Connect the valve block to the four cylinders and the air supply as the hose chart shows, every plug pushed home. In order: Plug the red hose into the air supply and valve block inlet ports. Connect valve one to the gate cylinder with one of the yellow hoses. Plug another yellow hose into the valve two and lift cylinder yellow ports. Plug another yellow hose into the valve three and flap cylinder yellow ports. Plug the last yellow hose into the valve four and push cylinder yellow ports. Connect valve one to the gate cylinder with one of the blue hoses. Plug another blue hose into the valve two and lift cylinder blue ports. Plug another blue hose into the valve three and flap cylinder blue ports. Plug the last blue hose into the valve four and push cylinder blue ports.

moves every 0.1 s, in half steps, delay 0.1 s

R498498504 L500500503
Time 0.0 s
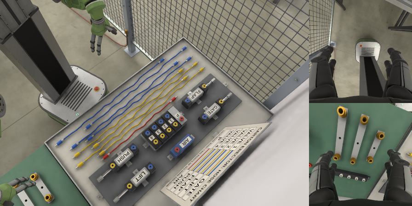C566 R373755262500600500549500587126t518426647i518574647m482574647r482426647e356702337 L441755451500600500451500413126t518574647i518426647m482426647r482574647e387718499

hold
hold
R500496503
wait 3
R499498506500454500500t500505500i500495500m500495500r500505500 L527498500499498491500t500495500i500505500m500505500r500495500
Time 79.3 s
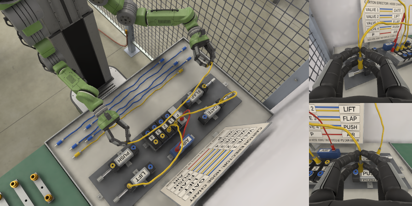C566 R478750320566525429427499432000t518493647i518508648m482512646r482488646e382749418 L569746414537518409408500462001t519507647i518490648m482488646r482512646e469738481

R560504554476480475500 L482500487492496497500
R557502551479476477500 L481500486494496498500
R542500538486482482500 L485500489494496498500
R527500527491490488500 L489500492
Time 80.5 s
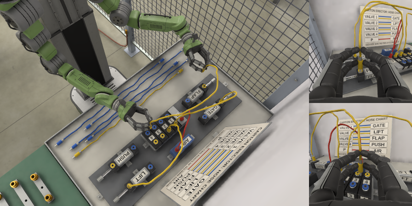C566 R501751339582488445444500417000t518493647i518508647m482512646r482488646e386751415 L564747408545508411411500455001t519507647i518490648m482488646r482512646e460740482

R531502512495506494500 L493514490492492497500
R524500498500512500500 L502512487495492496500
R519502487505518506500 L509510484495494496500
R519504481506518509500 L510512480495494496500
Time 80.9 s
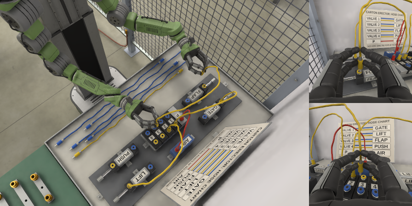C566 R507752340578484439439500421000t518493647i518508647m482512646r482488646e391749412 L564750406550503414414500450000t519507647i518490648m482488646r482512646e459742482

R530504470509520512500 L517516470494494495500
R538504461512524511500 L522522459492496497500
R528506471510516510500 L517514470494498498500
L505504489
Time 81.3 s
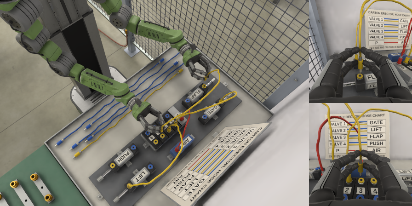C566 R514753333568494427427500431000t518493647i518508647m482512646r482488646e402743408 L568753399553497415415499447001t519507647i518490648m482488646r482512646e464744480

hold
L495496504
hold
R498498499500502500500
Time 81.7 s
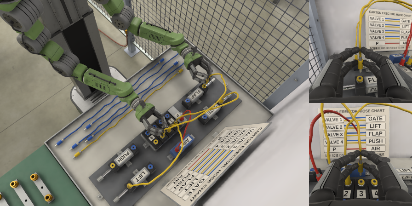C566 R514753333568496427427500432000t518493647i518508647m482512646r482488646e402743408 L568754398553496415415499447001t519507647i518490648m482488646r482512646e464744480

hold
hold
hold
R498512503 L497512500501500498500
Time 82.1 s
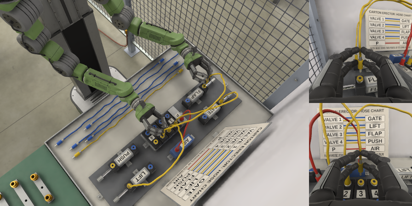C566 R515754332567496426426500433000t518493647i518508647m482512646r482488646e402743408 L569754398553497415415499447001t519507647i518490648m482488646r482512646e464744480

R499526502 L497526500
R500528500 L500526500501498498500
R498522499 L500522500
R496518502 L497518500500500500500
